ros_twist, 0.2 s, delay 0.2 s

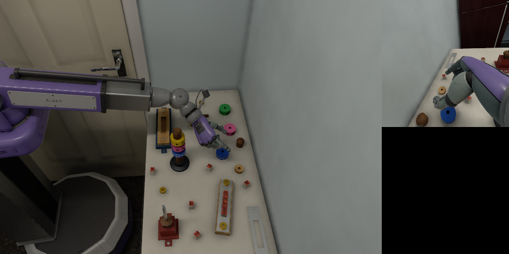R 797 -149 143, 75 -5 -66, -6 -100 0, 41, tips 15 7 122, 15 88 122, 6 37 87, -9 31 78, -19 32 71. Base. Camera 590 -755 982, 8 63 -77, 99 -15 -2

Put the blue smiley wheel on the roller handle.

twist: {linear: {x: 0.001, y: 0.034, z: -0.130}, angular: {x: 0.00, y: 0.00, z: 0.00}}
gripper: {position: 0.041}
thumb: {thumb_x: 0.000, thumb_y: 0.000, thumb_z: 0.000}
index: {index_x: 0.000, index_y: 0.000, index_z: 0.000}
middle: {middle_x: 0.000, middle_y: 0.000, middle_z: 0.000}
ring: {ring_x: 0.000, ring_y: 0.000, ring_z: 0.000}
little: {little_x: 0.000, little_y: 0.000, little_z: 0.000}
cmd_vel: {linear: {x: 0.000, y: 0.000}, angular: {z: 0.00}}
